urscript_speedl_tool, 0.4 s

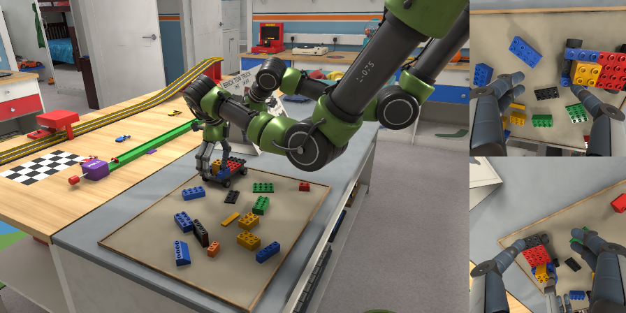R 54 415 1029, 0 100 0, 64 0 -77, 72, tips 0 -45 145, 12 44 147, -12 44 147. L -71 449 909, -8 99 -11, 56 14 82, 73, tips 0 46 146, 12 -44 146, -12 -44 147. Base. Camera 533, -1 41 91, 100 3 0

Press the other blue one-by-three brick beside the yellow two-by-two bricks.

speedl(in_tool([0.000, 0.001, -0.001, 0.00, 0.00, 0.00]), a=5) # right
rq_move(110) # right
set_thumb([0.000, 0.000, 0.000]) # right
set_index([0.000, 0.000, 0.000]) # right
set_middle([0.000, 0.000, 0.000]) # right
speedl(in_tool([-0.002, -0.006, -0.032, 0.00, 0.00, 0.00]), a=5) # left
rq_move(108) # left
set_thumb([0.000, -0.001, 0.001]) # left
set_index([0.000, 0.000, 0.000]) # left
set_middle([0.000, 0.000, 0.000]) # left
set_base([0.000, 0.000, 0.000])
